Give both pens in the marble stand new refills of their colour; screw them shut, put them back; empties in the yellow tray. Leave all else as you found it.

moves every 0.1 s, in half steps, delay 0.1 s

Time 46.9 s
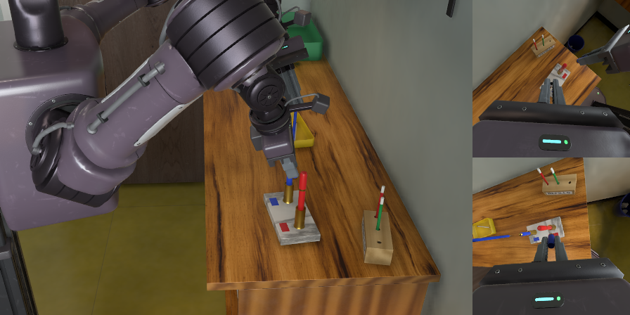C532 R529638462532591525501526404013e498542377 L532621494535585460425500434005e453579567

L498516498e500500500
L498514498
L496508499
L496506499
L498502500
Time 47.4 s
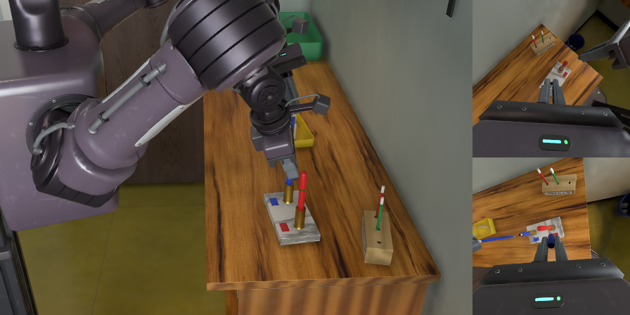C532 R529638462532591525501526404013e498542377 L532624494535585460425500434005e452579567

hold
hold
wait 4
L499498496
hold
hold
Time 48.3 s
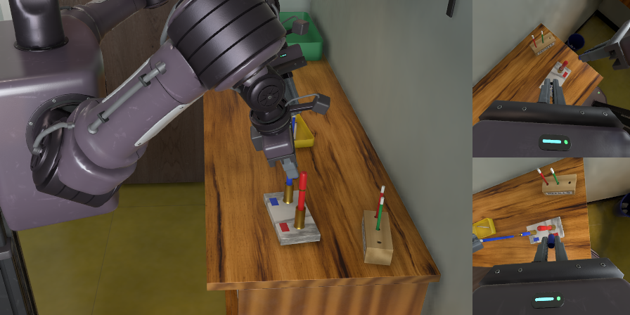C532 R529638462532591525501526404013e498542377 L532625493534585460425500434005e452579567

hold
L498502500
L498506498500500498500
L498512498498500498500
L498516498498500498500
L498522498498500498500
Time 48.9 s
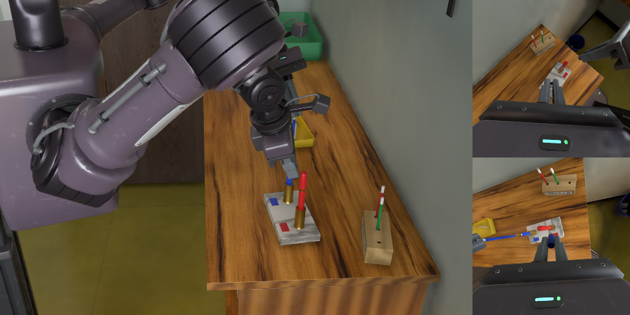C532 R529638462532591525501527404013e498542377 L532626493535585460425500434005e452580568

L496524497
L496526499
L498532500
L498542500
L498552500
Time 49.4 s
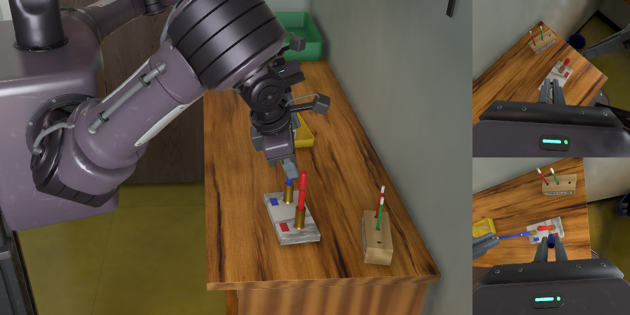C532 R529638462532591525501527404013e498542377 L532634493536584459425500434005e452584569

L498558500
L498556500
L498546500
L498534498e502512500
L498522498e502506500
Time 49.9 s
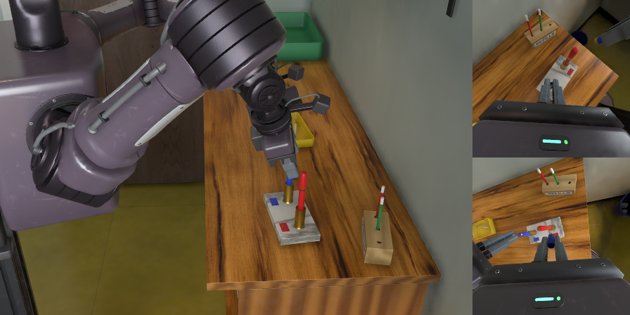C532 R529638462532591525501526404013e498542377 L532648493536584459425500434005e451592570

L498512498500500500517e502500500
Le502500500
hold
hold
L498498500
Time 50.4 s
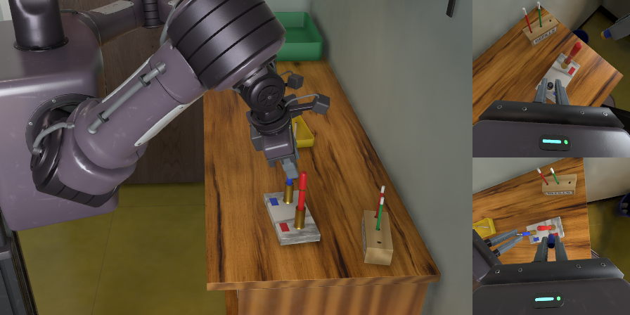C532 R529638462532591525501526404013e498542377 L532652493536584459425500434022e451592570

hold
hold
hold
hold
hold
R498500514497502506500 L496502501495500495506
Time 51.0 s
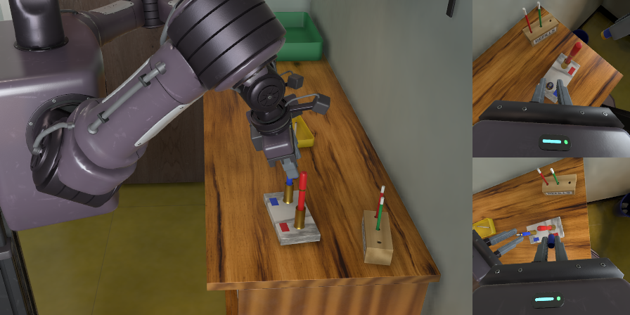C532 R529638462532591525501527404013e498542377 L532652493536584459425500434022e451592570

R501502533492502511500 L493504503488500488500
R505504559485502518500 L490508509477500480500
R505504582482504523500 L490512513470500473500
R503506594479504527500 L485514516465502468500
R503508594479504529500 L483512516461502467500
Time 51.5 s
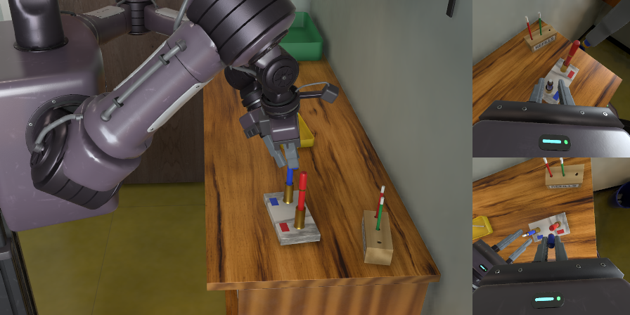C532 R531639474520597516496517401013e503541395 L531654494547571447425500434028e439599576

R503510582482504525500 L483510516463500468500
R504510561487502518500 L486508512466500470500
R503510533494502509500 L489504506475500478500
R501512508499502504500 L493502503484500485500
R500510498 L496500499491500492500
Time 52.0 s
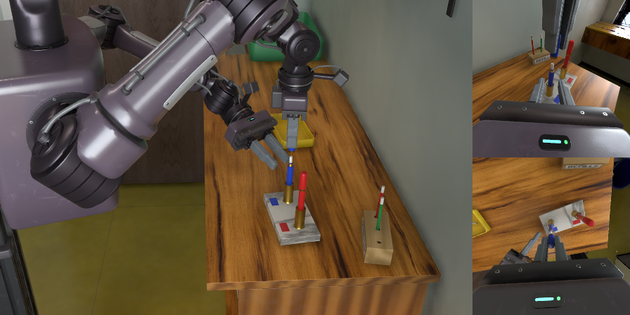C532 R532642494500600500491500400013e504548424 L527657499561535429424500435028e418610579

R500504498
hold
R498500498
hold
hold
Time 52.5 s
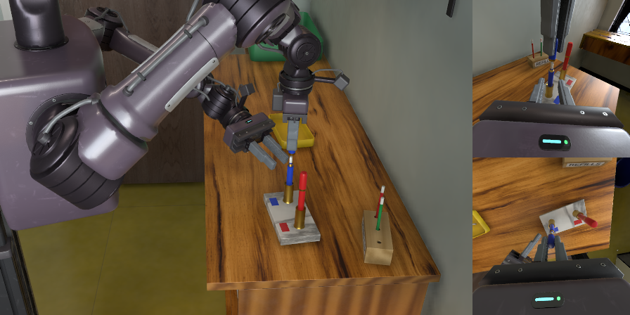C532 R532644494500600500491500400013e504549425 L527657499562531428424500435028e418610579

hold
hold
hold
L501498496
hold
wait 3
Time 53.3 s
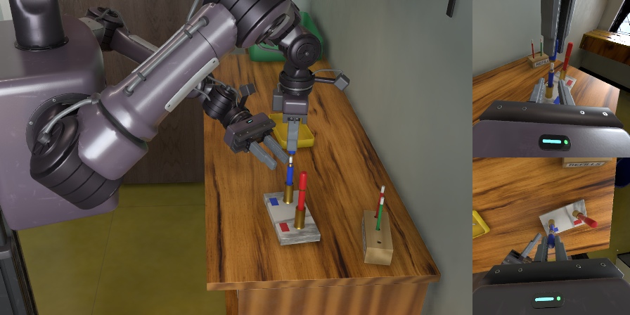C532 R532644494500600500491500400013e504549425 L527657499562532428424500435028e418610579

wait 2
R498504498 L501504494502500500500
R497510495 L506510489504500501500
R497516495498500500500 L513516484506500503500
R499520496 L518518479505500505494
R498520498 L521512473
R499516496 L521506473504498503500e538504492
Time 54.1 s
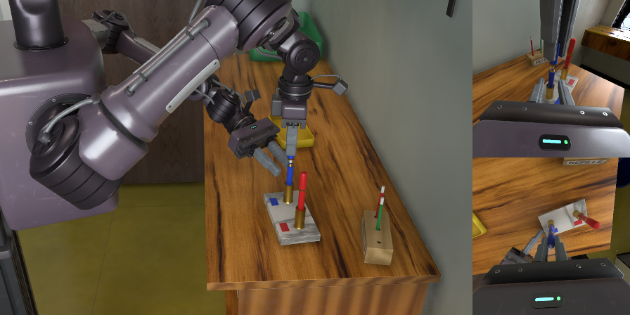C532 R532647494500600499491499400013e505550426 L530660496561535429424500435028e423612578

R499512496 L516502476
R499506496 L511498484
R498502498 L503498492
L501498496
L500498498500500500478
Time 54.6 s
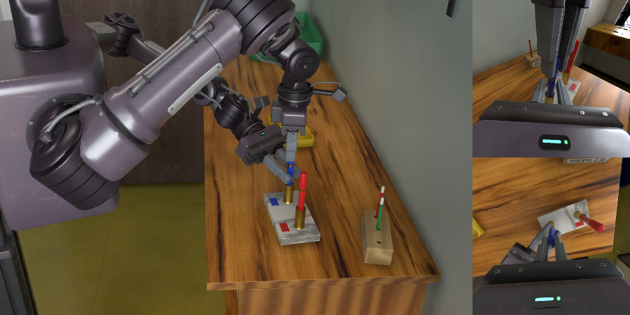C532 R532650494500600499491499400013e506551426 L534661491561537430425500434022e429613577

hold
hold
hold
hold
hold
R498502498500546500500
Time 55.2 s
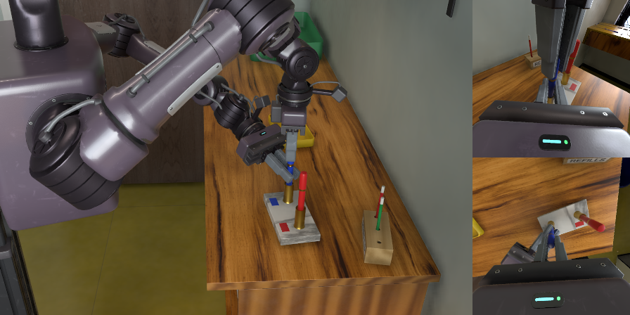C532 R532650494500600499491499400013e506551426 L534661491561537430425500434012e429613577

R500502498500592500500
R500502498502608500500
R500502498502610500500
R498502498500612500500 L498498498500500498500
R498502498500612500500
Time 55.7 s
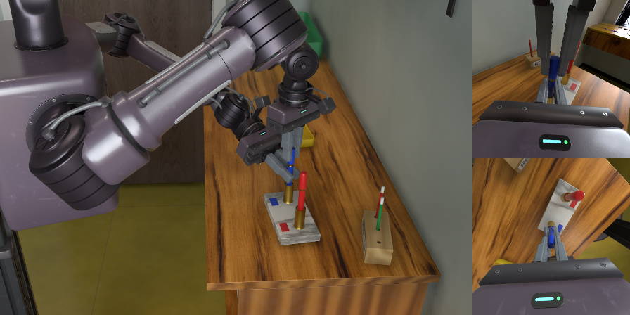C532 R532650494500600500419500442013e510557424 L534661491561537430425500434012e429613577

R498502498502610500500
R501502496502610500500e508514499
R501502496500612500500e499502504
R499502496500612500500e501504504
R499502496500610500500e500502502
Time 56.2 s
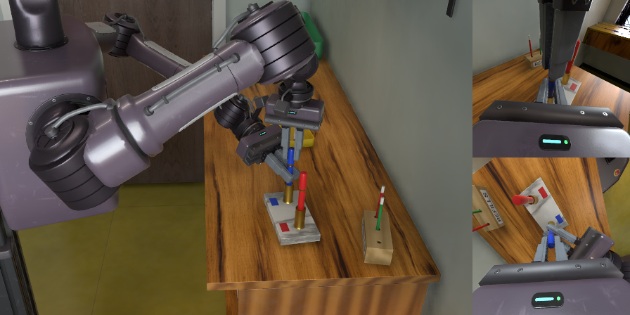C532 R532650494500600500409500541013e513561423 L534661491561537430425500434012e429613577

R499502496502610500500e502504502
R499502496502610500500e502504502
R499502496500610500500e501504504
R499502496500612500500e501504504
R499502496500612500500e499504504
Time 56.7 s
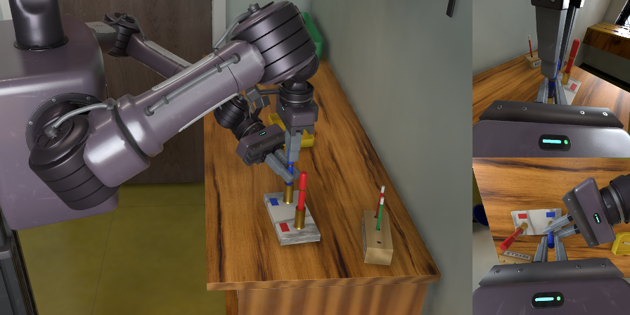C532 R532650494500600500489500599013e514561423 L534661491561537430425501434012e429613577

R499502496500610500500e499502504
R498502498500610500500e502506502
R498502498500610500500e501506504
R496502497500612500500e502506502
R496502497500612500500e500504502
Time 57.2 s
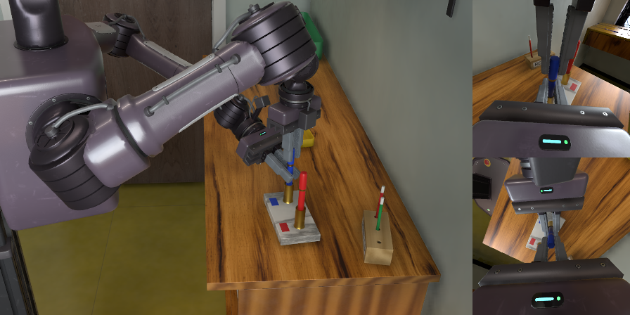C532 R532650494500600500581500559013e514562423 L534661491561537430425500434012e429613577

R496502497500610500500e497498504
R498502498500610500500e499502504
R498502498500610500500e501506504
R498502498500610500500e499504504
R498502498500610500510e501506504
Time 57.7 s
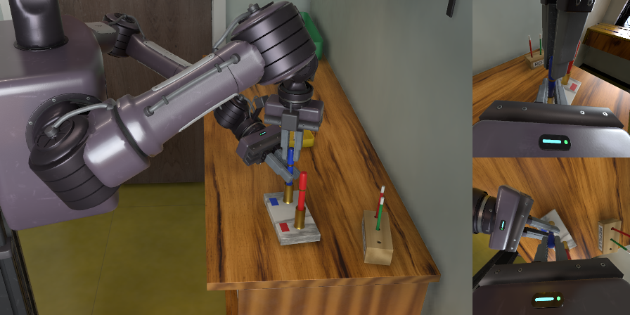C532 R532650494500600500587500450013e513561423 L534661491561537430425500434012e429613577

R498502498500610500508
R498502498500604500500
R498502498500564500500
R498500498500514500500
R498496498500458500500e491486505
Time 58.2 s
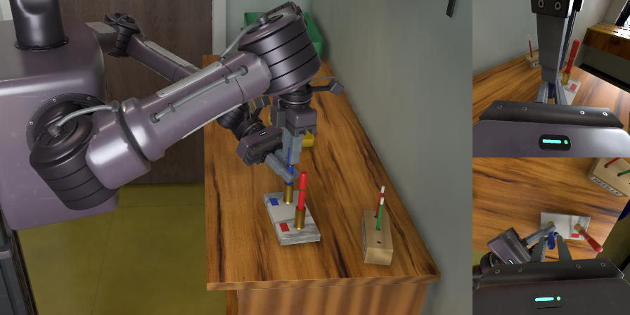C532 R532651494500600499535499406021e516565423 L534661491561537430425500434012e429613577

R498498498502412500500
R498498498502394500500
R499498496500392500500e482474509
R498498498500390500500
R498498498500390498500
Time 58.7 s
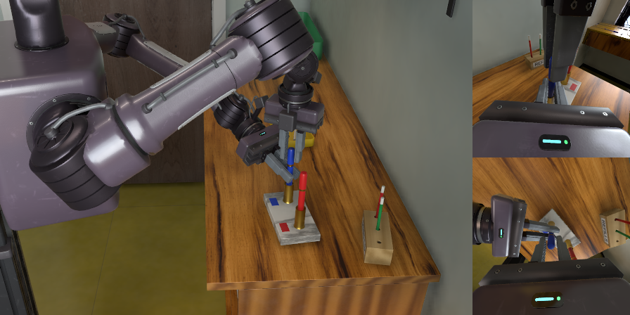C532 R532651494500600500594500465021e512560423 L534661491561536430425500434012e429613577

R498500498500390498500e480474511
R498498498500390500500
R498498498500392500500
R498500498500392500500e478478513 L498500498
R499498496500390500500
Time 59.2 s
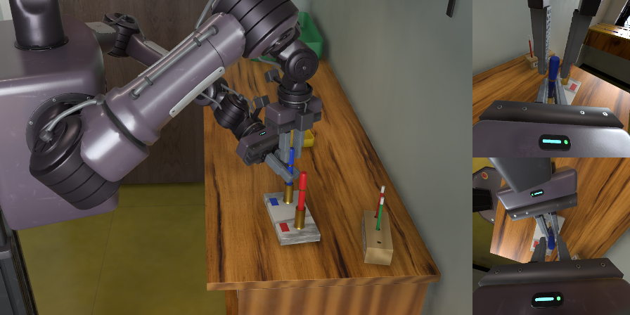C532 R532651494500600500570500571021e506551426 L534661491561536430425500434012e429613577

R499498496500390500500e487488508
R498498498500392500500e499502504
R500500498500392500500e504506503
R500500498502390500500e504506503
R498500498500390500500e499502504
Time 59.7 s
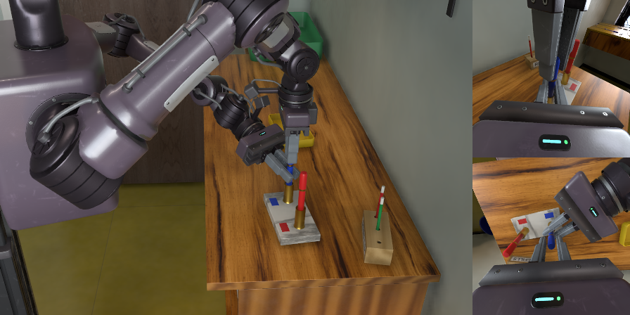C532 R532651494500600500484500599021e504549427 L534661491561536430425500434012e429613577

R498498498500390500500e499502506
R498498498500390500500e499504504
R499498496500390500500e502504502
R499498496500392500500e501502504
R498498498500392500500e501504504
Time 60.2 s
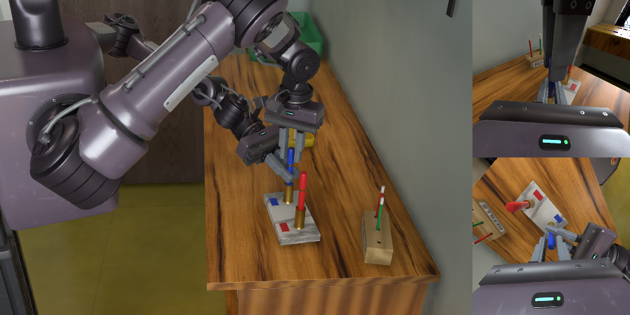C532 R532650494500600500403500526021e504549427 L534661491561536430425500434012e429613577

R498500498500390500500e499504506
R498500498500390500500e497502506
R498498498500390500500e499502504
R498498498500390500500e504504503
R500498498500392500479e499502506
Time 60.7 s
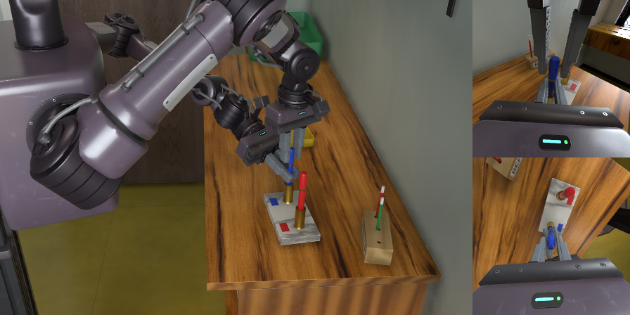C532 R532651494500600500422500437021e503549427 L534661491561536430425500434012e429613577

R500500498500392500500
R498498498500398500500
R499498496500436500500
R498498498500478500500
hold
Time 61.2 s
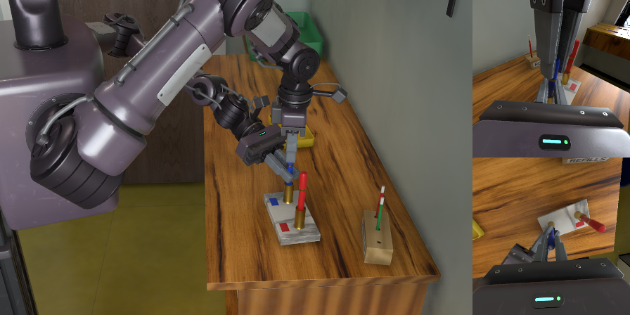C532 R532651494500600499491499400013e500546429 L534661491561536430425500434012e429613577

hold
hold
hold
R499498496500546500500
R499498496500592500500
R498498498502608500500
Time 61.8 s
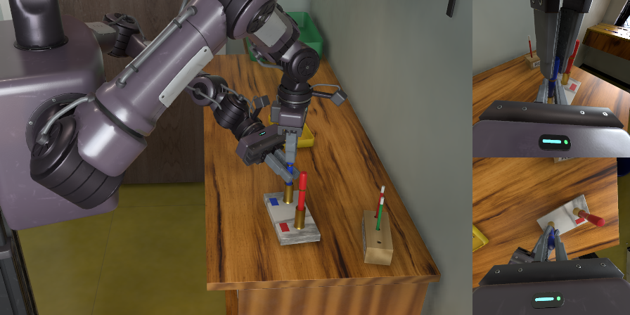C532 R532651494500600499458500409013e502548428 L534661491561536430425500434012e429613577

R498498498502610500500
R498498498500610500500
R498498498500608502500
R498498498502608500500
R498498498500610500500
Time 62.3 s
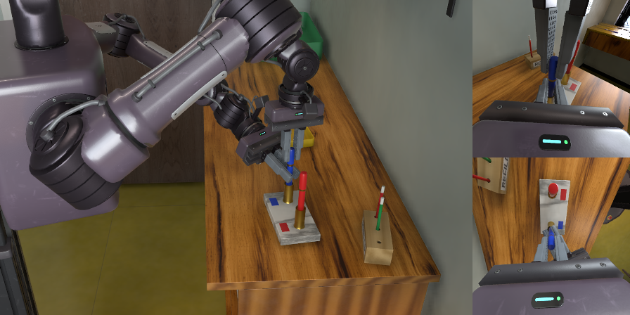C532 R532651494500600500400500490013e510556424 L534661491561537430425500434012e429613577

R498498498500610502500
R498498498502610500500
R498498498502610500500
R498498498500608500500e506512503
R498498498500608500500e497498506
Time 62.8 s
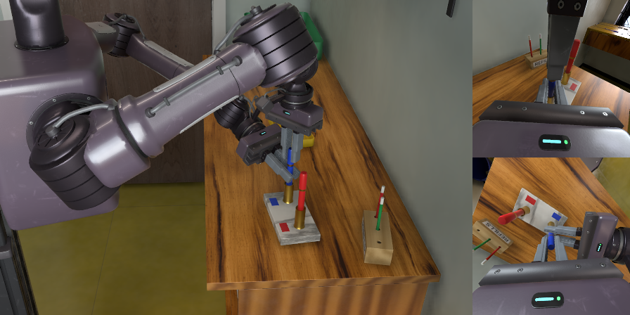C532 R532651494500600500442500581013e514562423 L534661491561537430425500434012e429613577

R498498498502610500500e499500504
R498498498502610500500e499502504
R500498498500610500500e499504504
R500498498500610500500e499504504
R500498498502610500500e500502502
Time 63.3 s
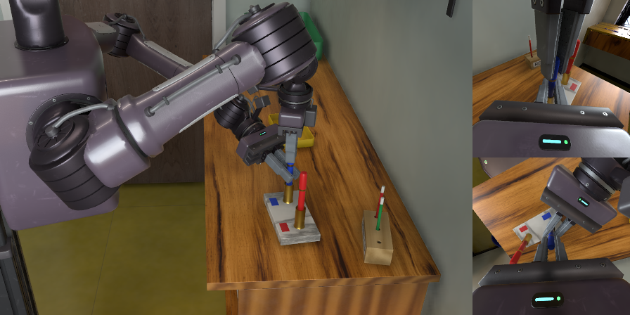C532 R532651494500600500541500591013e514562423 L534661491561537430425500434012e429613577

R499498496502608500500e500500502
R499498496500608500500e499500504
R498498498500610500500e499502506
R498498498500610500500e501506504
R498498498500610500500e499502504
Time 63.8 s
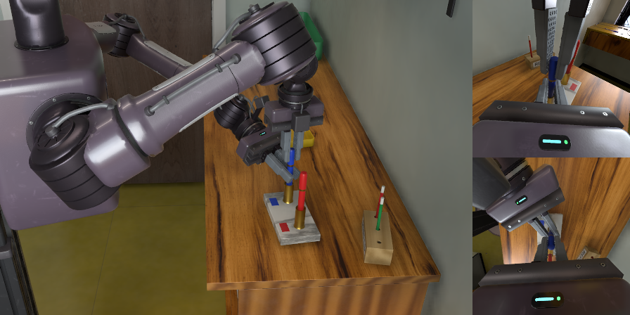C532 R532651494500600500598500520013e514562423 L534661491561537430425500434012e429613577

R499498496502610500500e497498504
R499498496500610500500e500502502
R499498496500608500510e504510503
R498498498500610500508
R498498498500602500500e510522502
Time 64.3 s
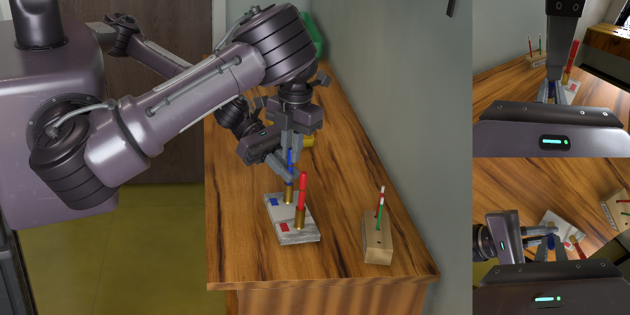C532 R532651494500600499559499419013e515564423 L534661491561536430425500434012e429613577

R499498496500562500500
R499498496500514500500
R498498498502458500500
R498498500502412500500e489480506
R498498498500392500500
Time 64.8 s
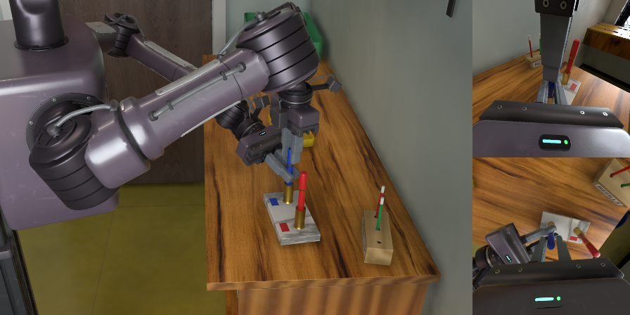C532 R532651494500600500555500417021e515564423 L534661491561536430425500434012e429613577

R498498498500390500500
R498500498500390500500e482476509
R499500496500390498500
R499498496500390498500
R498498498500390500500e478476513
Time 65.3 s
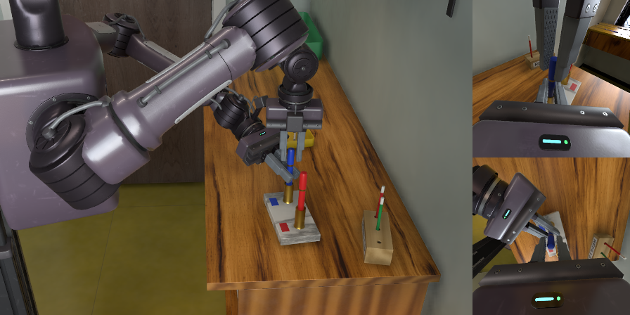C532 R532651494501600500600499506021e511557424 L534661491561536430425500434012e429613577

R498498498500392500500
R498498498500392500500
R498498498500390500500
R498498498500390500500e488490510
R499500496500390500500e497498506
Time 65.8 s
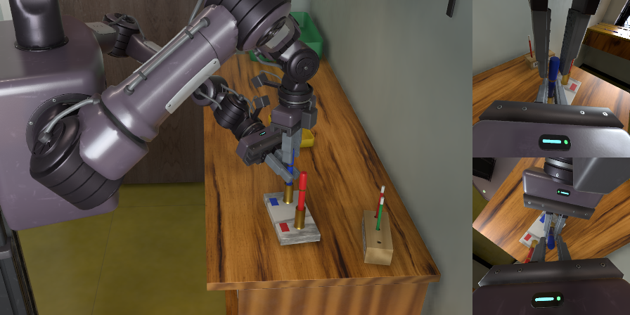C532 R532651494500600500535500594021e504550427 L534661491561536430425500434012e429613577

R499500496500390500500e502502502
R498500498502392500500e500502502
R498498498502392500500e502506502
R498498498500390500500e501504504
R500498498500390500500e499502508
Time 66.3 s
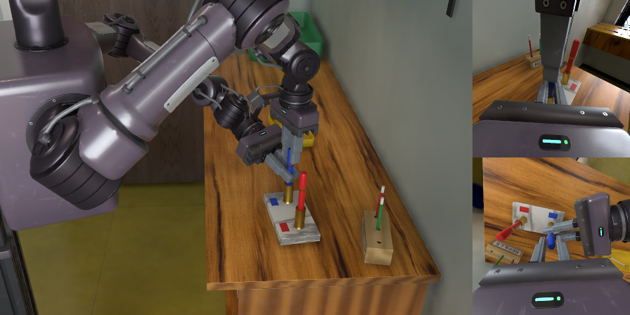C532 R532651494500600500445500584021e504549426 L534661491561536430425500434012e429613577

R498500498500392500500e499502506
R498500498500390498500e504506503
R498498498500390500500e502506502
R499498496500390500500e497502506
R498498498500390500500e499502504
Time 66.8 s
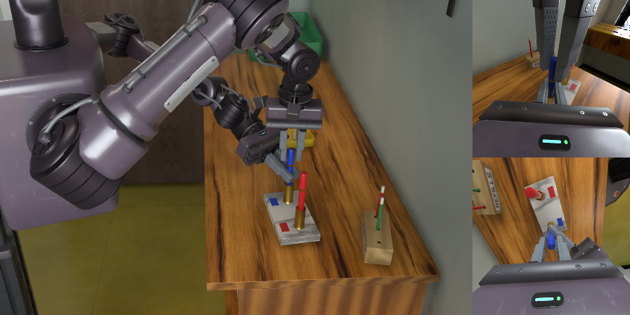C532 R532651494500600500401500484021e504549427 L534661491561536430425500434012e429613577

R498498498500392500500e501502504
R500500498500392500500e501502504
R499500496500390500479e497500506
R499498496500390500500
R498498498500398500500
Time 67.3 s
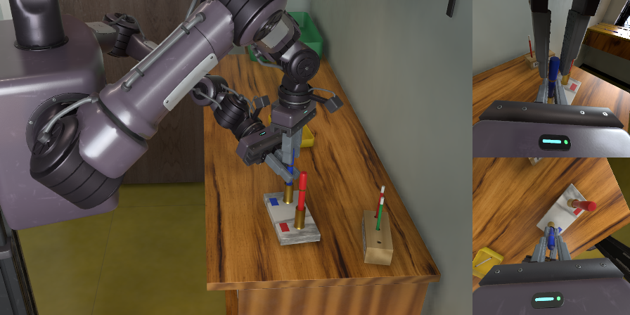C532 R532651494500600500454500411021e503549427 L534661491561536430425500434012e429613577

R498498498500436500500
R498498498
hold
hold
hold
hold
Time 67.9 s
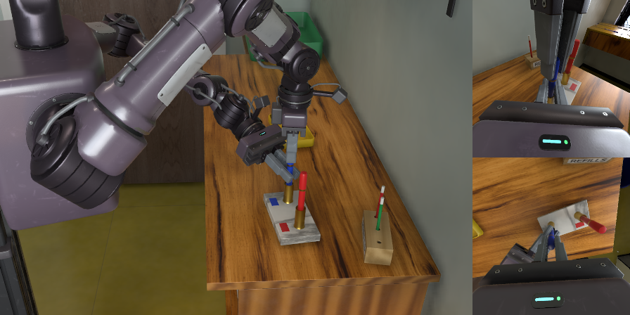C532 R532651494500600499491499400013e500546429 L534661491561536430425500434012e429613577

R498498498500546500500
R498498498500592500500
R498498498502608500500
R499498496502610500500
R498498498500608500500
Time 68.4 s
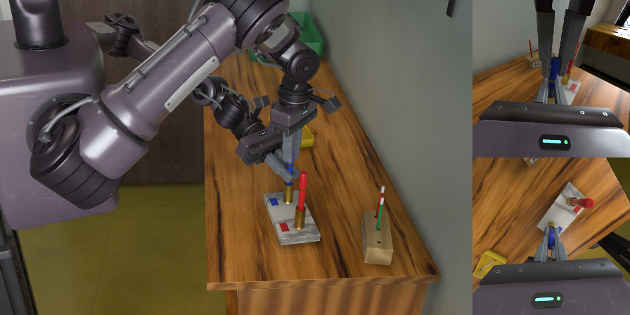C532 R532651494500600500432500427013e504550427 L534661491561536430425500434012e429613577

R498498498500608500500
R498498498500610500500
R498498498500610500500
R498498498502610500500
R498498498502610500500
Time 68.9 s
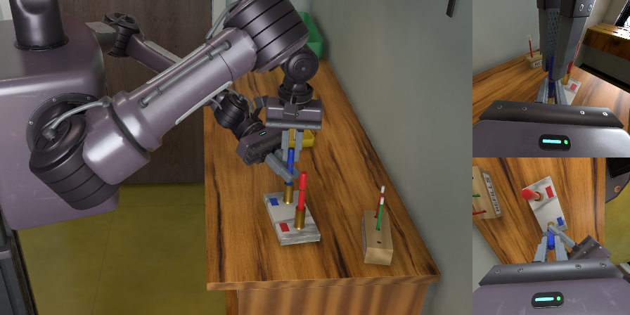C532 R532651494500600500405500532013e512559423 L534661491561536430425500434012e429613577

R498498498500608500500
R498498498500608500500e505512505
R498498498500610500500e497498504
R498498498500610500500e497500504
R498498498502608500500e499502504
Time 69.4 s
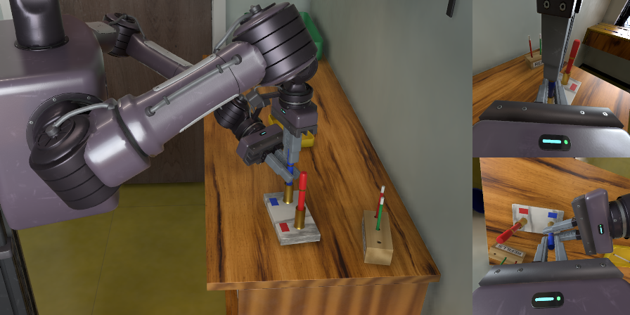C532 R532651494500600500470500595013e514562423 L534661491561537430425500434012e429613577

R500498498502610500500e499502504
R501498496500610500500e499504504
R499498496500610500500e499502504
R498498498500610500500e499502504
R498498498502610500500e499502506
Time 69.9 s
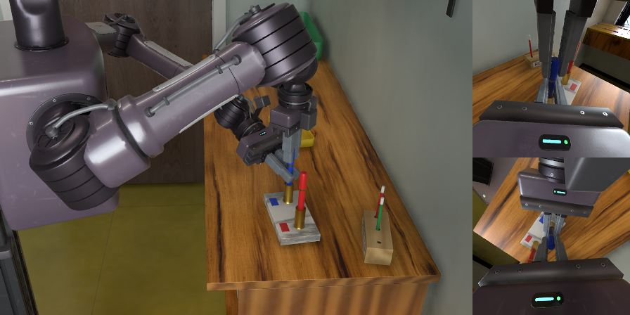C532 R532651494501600500575500567013e514562423 L534661491561537430425500434012e429613577

R498498498502610500500e499500504
R499498496500610500500e501504504
R499498496500610500500e499502504
R498498498502608500500e497500504
R498498498502608500500e499502504
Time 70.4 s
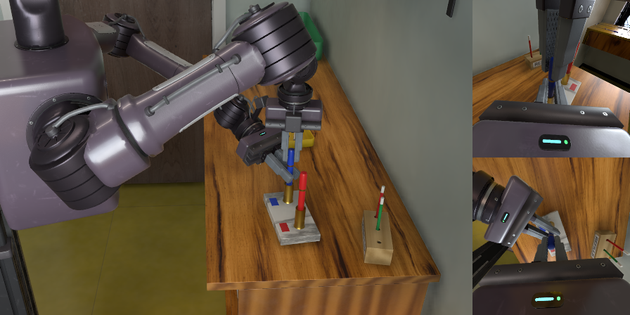C532 R532651494501600500598499479013e514562423 L534661491561537430425500434012e429613577

R498498498500610500510e503510505
R498498498500610500508
R498498498502602500500e510520500
R499498496502564500500
R499500496500514500500
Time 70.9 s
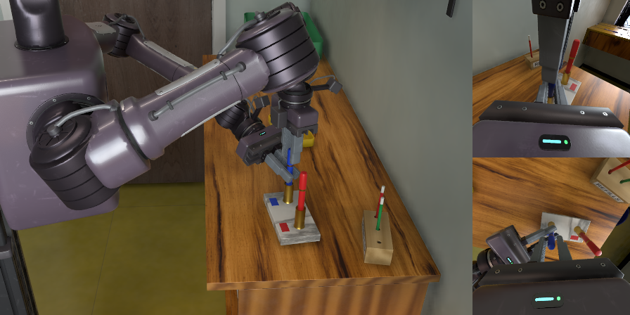C532 R532651494500600500535499406023e515565423 L534661491561536430425500434012e429613577

R498500498500458500500
R498498498500416500500
R498498498500400500500
R498498498500398500500e485476508
R498498498500396500500
